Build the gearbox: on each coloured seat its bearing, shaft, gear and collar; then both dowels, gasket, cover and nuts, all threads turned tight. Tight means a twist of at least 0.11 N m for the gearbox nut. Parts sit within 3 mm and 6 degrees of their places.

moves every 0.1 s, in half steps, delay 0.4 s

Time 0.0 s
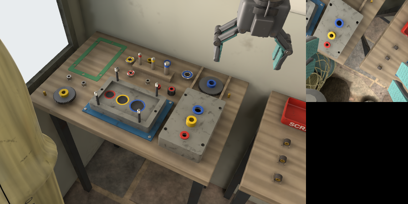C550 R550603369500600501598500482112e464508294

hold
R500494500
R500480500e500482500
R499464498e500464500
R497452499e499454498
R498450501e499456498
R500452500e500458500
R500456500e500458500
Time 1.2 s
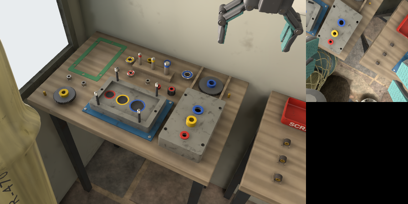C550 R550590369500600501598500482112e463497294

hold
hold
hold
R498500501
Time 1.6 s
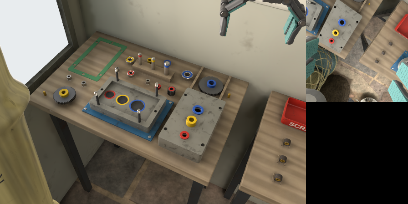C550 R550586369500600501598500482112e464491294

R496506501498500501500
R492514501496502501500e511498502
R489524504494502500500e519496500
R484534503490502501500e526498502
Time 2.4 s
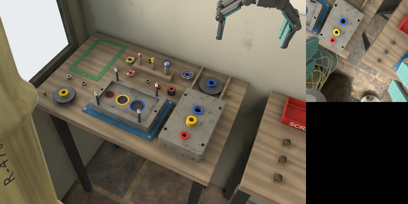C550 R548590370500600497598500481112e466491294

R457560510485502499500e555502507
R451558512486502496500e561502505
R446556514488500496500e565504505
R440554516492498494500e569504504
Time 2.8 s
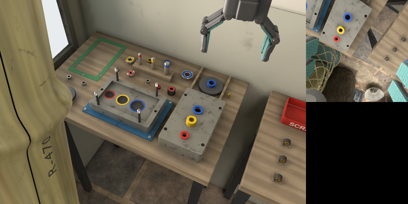C550 R542601371498599487598499479112e473490296

R434548518496498493500e573506503
R429540522497498492500e575508502
R426532525504498492500e578512501
R423524528508498493500e580514498
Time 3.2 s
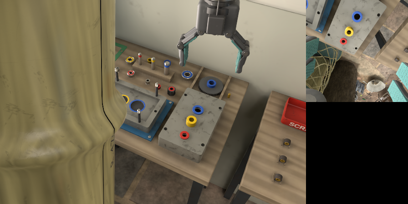C550 R531614374501597477597493478112e485491297

R419514528513498495500e581516496
R415506525515498499500e583518495
R413502511513500502500e585522496
R415502493508502504500e586528498
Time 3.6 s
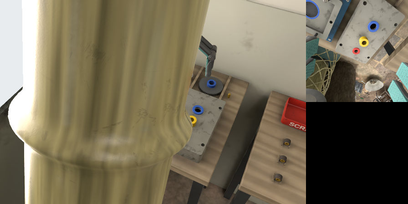C550 R516622380508597477597487480112e500493298

R420500476504502507500e586532498
R428496468503504508500e583532497
R435490465503504508500e579534496
R442484467504504507500e575536496
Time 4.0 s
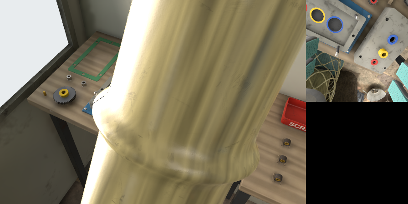C550 R495624383510598486597487479112e521498298

R452480470506504504500e570536495
R461478473506506504500e563534493
R466476476506506506500e557532493
R471476478508504504500e551528493
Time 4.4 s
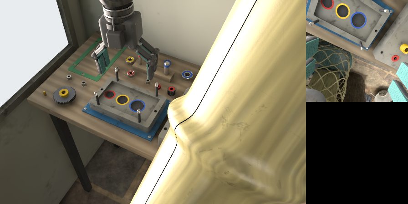C550 R482622377506599488597492477112e533503297

R477478482508504504500e542526494
R483480487508504504500e536524494
R487482487505504502500e532520495
R490486491503504503500e522516497
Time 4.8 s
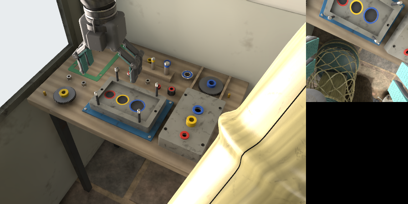C550 R474617372503600494596496473112e546510296

R492490494503502503500e516512497
Re508506499
hold
hold
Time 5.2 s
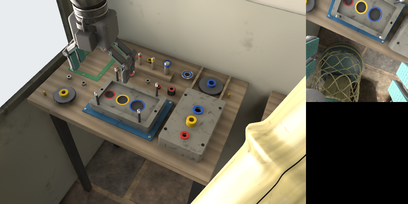C550 R470613368500600499595499469112e555515294

hold
R501508516500500500460
R504520537500500500460
R507536559500500500460e490520546
R511548575500500500460e488528559
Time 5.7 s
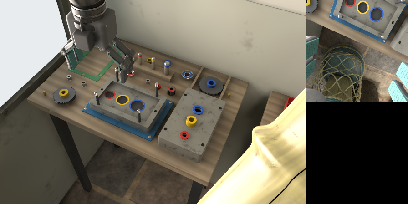C550 R470612368500600500595500469112e556516294

R515554588500500500464e485532567
R515556594e481534568
R512558597e478538571
R511560595e477542569
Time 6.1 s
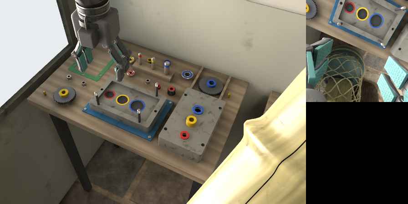C550 R471616375500600500595500469071e555518300

R513562595e478544567
R514564592e478548565
R513568587e477550563
R511568576e479550558
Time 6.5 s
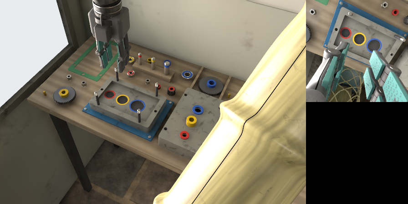C550 R474628395500600499595500469036e551526315

R507562557e484542546
R505554534e489532531
R501540515e494520519
R499528504e497510510
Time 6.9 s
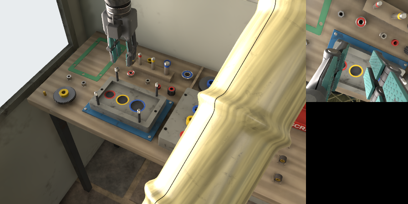C550 R478644417500600499595500469036e545539332

R500514500502502499500e499504504
hold
hold
hold
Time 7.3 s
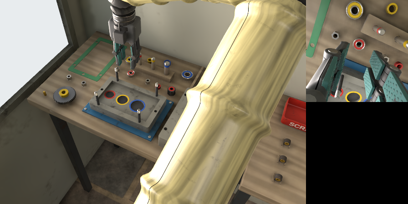C550 R479654423500600499595500469036e543544337

R502530499
R502558499
R502558499500498500500e499528517
R500536500e503520509
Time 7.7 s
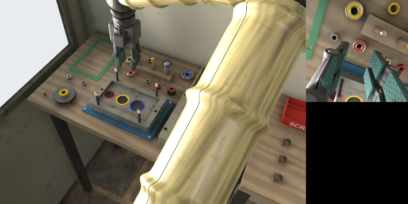C550 R479656423500600500595500468036e543545338

R499520498
R499514498
R500510500
hold
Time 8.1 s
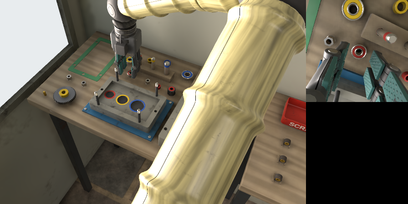C550 R479666423500600500595500469036e543549341

hold
R498498501500500500464
hold
hold
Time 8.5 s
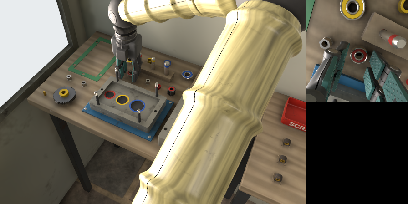C550 R479668423500600500595500469036e543550342

hold
hold
hold
R500482500500498500500
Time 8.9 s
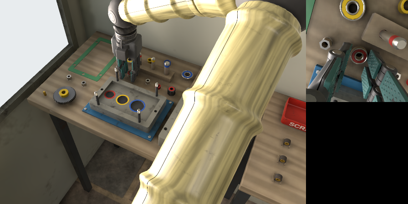C550 R479668423500600500595500469025e542550342

R499462498500494500500
R499438496500476500500e516482480
R498422494500458500500e523484475
R495408491500446500500e525480468
R492400484500442500500e524478466
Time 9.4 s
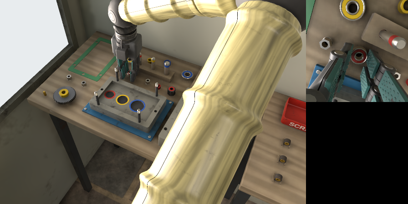C550 R479666423500600500595500470024e543548340

R485402469500440500500e524476464
R480412454498438501500e524476464
R473444433497438499500e526484466
R466478419498438501500e526494472
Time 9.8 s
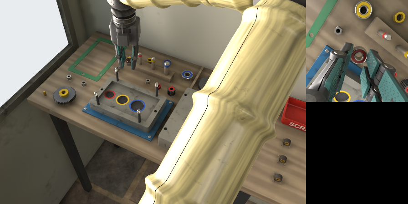C550 R479651422500600500600500496024e547545336

R466524419498438501500e525512487
R470558432498438501500e522528503
R480582454498442501500e517540518
R489586474498446501500e513548525
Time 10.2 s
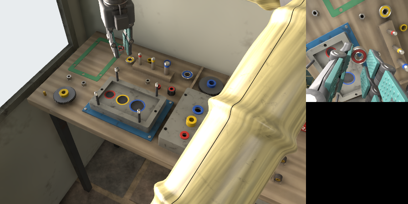C550 R475633412500600501591500541024e552541328

R494572487500456500500e508542525
R496556495500470500500e506530517
R497538499500484500500e502520512
R499526498
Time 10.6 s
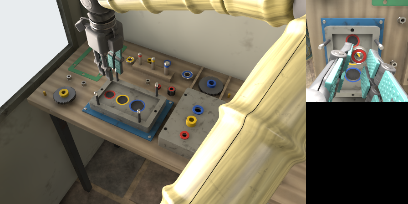C550 R469644398500600500564500577024e557545328

R500512500
hold
hold
R500500500
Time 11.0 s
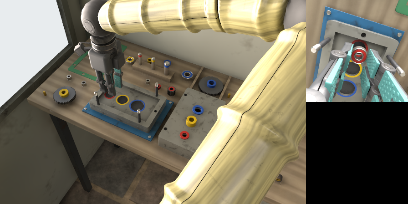C550 R468657396500600500543500590024e557553332

R500502500
R500510500
R498518501
R498518501
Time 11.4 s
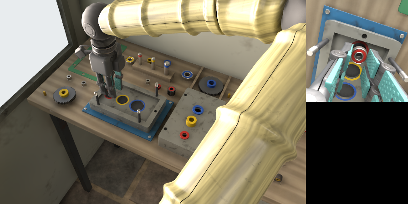C550 R468658396500600500543500590024e557553332

R498512501
R499510498
R499508498
R500504500
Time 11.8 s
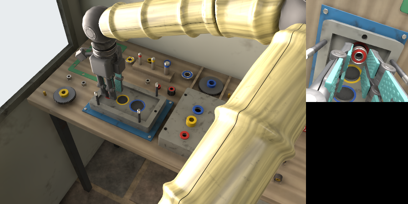C550 R468661397500600500543500590024e557554333

hold
hold
R500502500500500500510
R500498500500500500509
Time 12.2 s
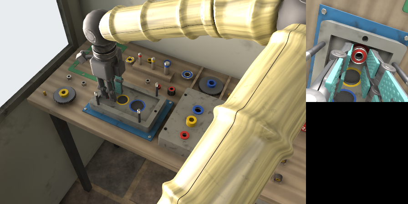C550 R468662397500600500543500590024e557555334

R498492501
R496484501501500502465e505500496
R496486501e505500496
Re502500499
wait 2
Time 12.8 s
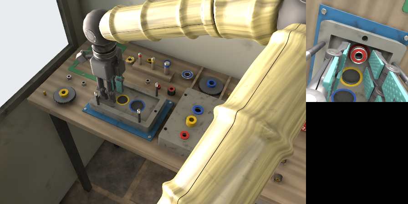C550 R468662397500600500543500590033e557554334

R500506500
R500514500
R500518500
R500518500
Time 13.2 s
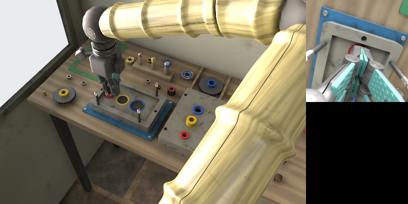C550 R467660397499600500543500590000e557554333

R499522498
R500528500
R500530500e499516509
R500534500e498520511
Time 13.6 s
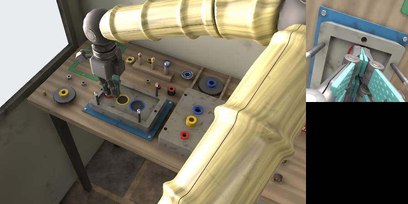C550 R467662397499600500543500590000e557555334

R500536500e496516512
Re494514513
hold
hold
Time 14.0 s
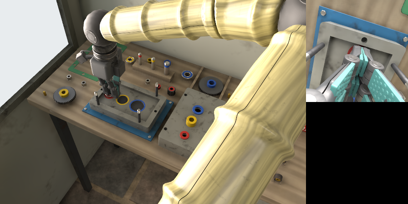C550 R467663397499600501543500590000e557555334

R500518500
R500500500
R500482500e498490494
R500460500e502484489
R501436502500502500500e502474482
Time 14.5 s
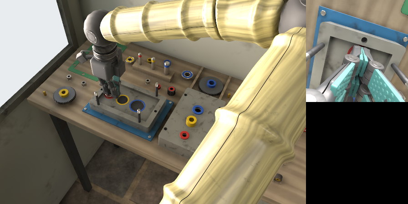C550 R467663397499600501543500590000e557556334

R501420508500504500500e501468478
R503410520499506498500e497466480
R505410534499506498500e493470485
R512430559500506500500e487484500
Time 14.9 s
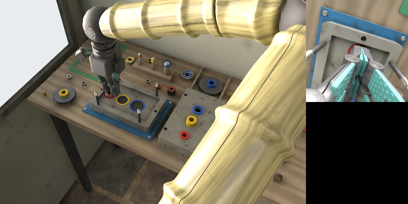C550 R467659397499600500543500590000e557554333

R517458581500506500540e480500517
R521496594500506500500e476518534
R522524596500506500500e472530543
R521544592502506499500e470538548
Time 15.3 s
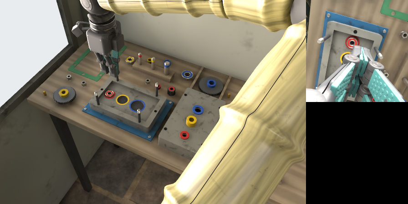C550 R468640401500600500547500589000e557547328

R520550590502506499500e470542548
R518554585502506499500e469544546
R517554575502506499500e472544541
R512550555e479538532
